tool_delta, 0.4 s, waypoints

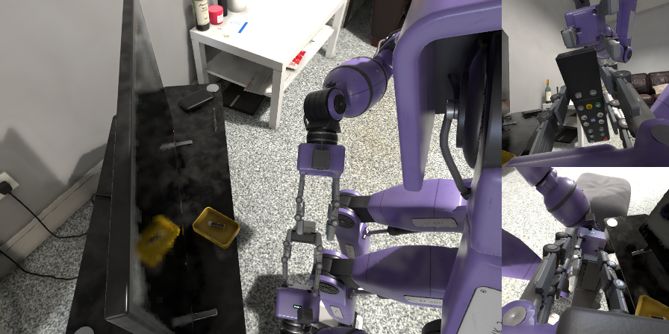R 137 556 267, -8 56 -82, -97 14 19, 46. L 126 640 273, 11 -44 89, 97 -14 -19, 49. Camera 801, 1 80 60, 100 -1 0

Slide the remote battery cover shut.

R511500478500499501500 L501500500500501500491
